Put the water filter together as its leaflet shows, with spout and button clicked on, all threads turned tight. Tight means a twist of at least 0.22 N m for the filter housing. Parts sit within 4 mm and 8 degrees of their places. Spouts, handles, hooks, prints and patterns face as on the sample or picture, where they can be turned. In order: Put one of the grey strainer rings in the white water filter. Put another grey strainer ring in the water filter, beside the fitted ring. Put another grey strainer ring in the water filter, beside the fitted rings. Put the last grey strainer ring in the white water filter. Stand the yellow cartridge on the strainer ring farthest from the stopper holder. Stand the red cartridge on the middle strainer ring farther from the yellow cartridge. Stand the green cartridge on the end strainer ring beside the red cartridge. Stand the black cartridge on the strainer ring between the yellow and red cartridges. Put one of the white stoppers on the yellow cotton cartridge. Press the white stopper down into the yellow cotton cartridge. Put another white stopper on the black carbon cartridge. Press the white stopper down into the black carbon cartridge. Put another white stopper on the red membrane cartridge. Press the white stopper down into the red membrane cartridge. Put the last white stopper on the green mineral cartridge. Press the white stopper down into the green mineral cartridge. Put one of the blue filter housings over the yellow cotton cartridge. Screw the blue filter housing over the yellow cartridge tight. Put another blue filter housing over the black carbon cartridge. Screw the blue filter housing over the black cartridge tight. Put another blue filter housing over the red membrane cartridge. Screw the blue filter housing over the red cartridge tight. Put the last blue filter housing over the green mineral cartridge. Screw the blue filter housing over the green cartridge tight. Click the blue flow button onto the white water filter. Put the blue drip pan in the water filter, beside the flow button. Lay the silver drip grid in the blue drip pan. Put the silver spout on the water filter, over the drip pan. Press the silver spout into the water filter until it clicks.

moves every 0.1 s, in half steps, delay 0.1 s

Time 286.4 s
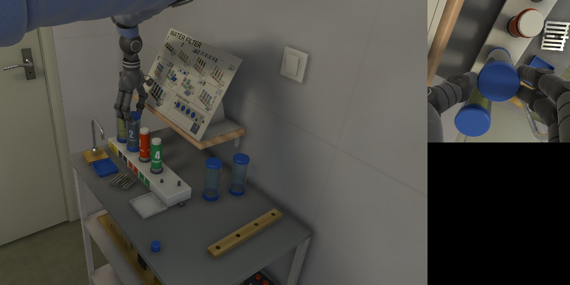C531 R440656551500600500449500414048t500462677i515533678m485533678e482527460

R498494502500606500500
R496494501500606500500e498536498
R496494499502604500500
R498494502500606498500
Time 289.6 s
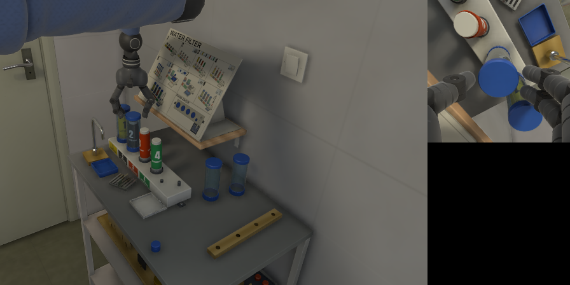C531 R440654551500600500401500485062t500456677i515541678m485542678e484533458

R496496497500394498500
R496496497500392500500e484464512
R498496498500390500500
R498496498500392500500
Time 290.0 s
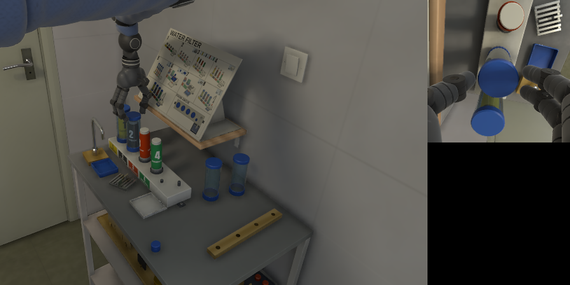C531 R440654551500600500440500420062t500456677i515541678m485542678e482524460

R498498498500392500500
R496498497500392500500e470460514
R498496500500392500500
R498496500500392500500
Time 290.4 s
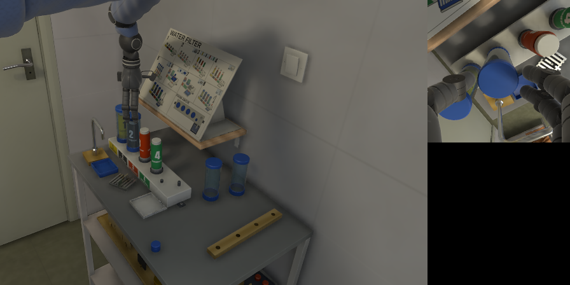C531 R440655551500600500515500401062t500456677i515541678m485542678e478515462

R496496497500390500500
R496496497500386500500
R498496498500386500500
R498500498500412500500
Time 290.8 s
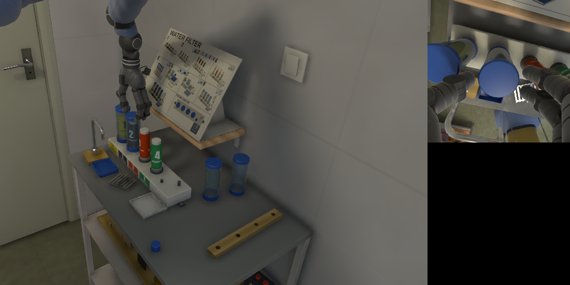C531 R440654551500600500582500443062t500456677i515541678m485542678e472506464

R498508498500454500500
R496510497t500506500i500495500m500495500e499522504
R498510498e510534501
Rt500506500i500495500m500494500e512532500
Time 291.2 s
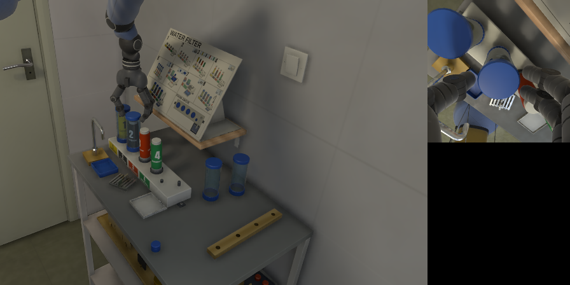C531 R440656551500600500598500481061t500457677i515541678m485541678e468503465

R496500499t500501500i500495500m500494500
R498498500502502498500t500500499i500495500m500494500e506524501
Ri500495500m500494500e510528499
R498498498500502500500t500506499i500497499m500497499
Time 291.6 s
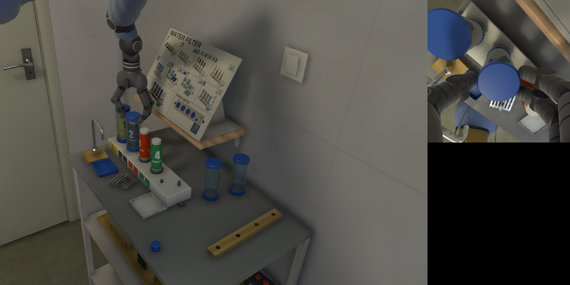C531 R440657551500600500598500480052t500461677i515535678m485534679e471507464

Rt500514497i500493498m500492498
Rt500522494i500488496m500487496
Rt500523494i500486496m500485496
Ri500485496m500484496
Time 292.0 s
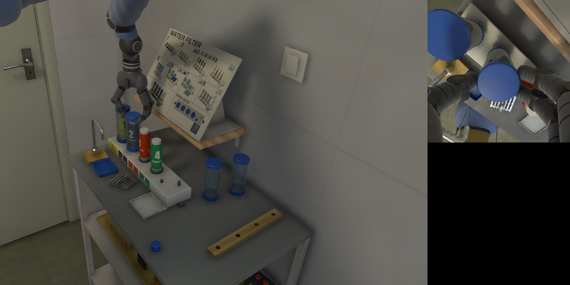C531 R440657551500600500598500479048t500462676i515534678m485533678e472509464

R498496498500526500500
R498496500500570500500t500521494
R498496500500600500500
R498494498502608500500
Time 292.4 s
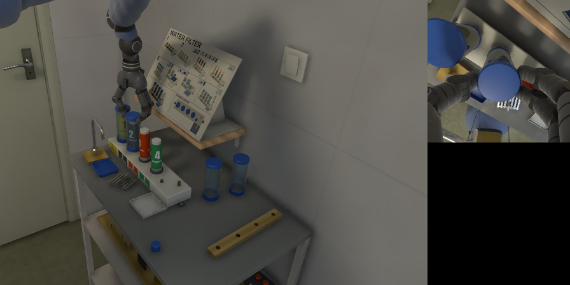C531 R440657551500600500591500458048t500463676i515534678m485533678e474511464

R498496498502610500500
R498494500500610500500
R498494500500610500500
R496494499500608500500
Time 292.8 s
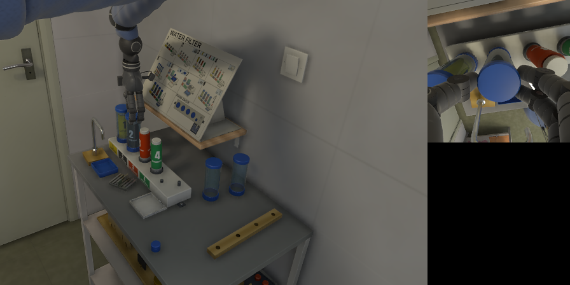C531 R440657551500600500534500406048t500463676i515534678m485533678e480521461

R496494497500608500500
R498494498502608500500e506540499
R498494498502608500500
R496494497500606500500
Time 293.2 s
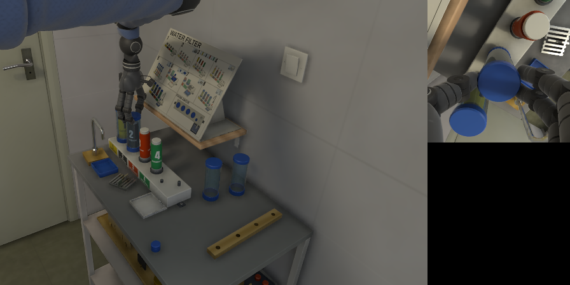C531 R440657551500600500457500410048t500463676i515534678m485533678e483530459

R496494497500604500500
R496492499500604498500
R496492497500604498500
R496492499500604500500e496532497
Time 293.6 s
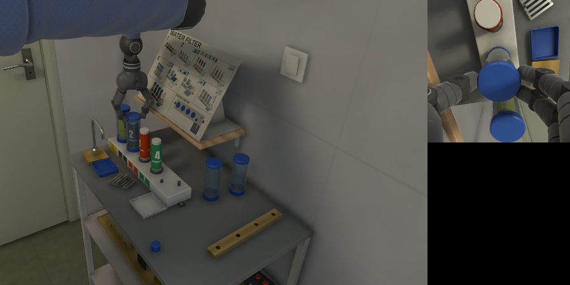C531 R440657551500600500406500465048t500463676i515534678m485533678e485538458

R496492499502604500500e496526501
R496492499500604500500
R496492499500604500500
R496492499500604500500
